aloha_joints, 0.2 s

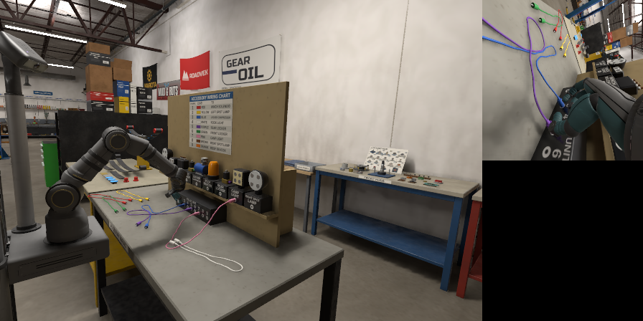R joints 16 33 14 98 55 47 -140, 545 88 960, 38 9 -92, 1 100 10, 14, tips 14 21 90, 14 58 92, 6 37 62. Torso joints 579. Base. Camera -27 -1085 1383, 63 76 -15, 77 -64 4
[0.276, 0.575, 0.237, 1.714, 0.967, 0.815, -2.446, 0.18, 0.014, 0.021, 0.090, 0.014, 0.058, 0.092, 0.006, 0.037, 0.062, 0.579, 0.000, 0.000, 0.000]

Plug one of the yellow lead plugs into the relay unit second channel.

[0.273, 0.574, 0.238, 1.715, 0.967, 0.811, -2.444, 0.17, 0.014, 0.021, 0.090, 0.015, 0.058, 0.091, 0.006, 0.037, 0.062, 0.579, 0.000, 0.009, 0.000]
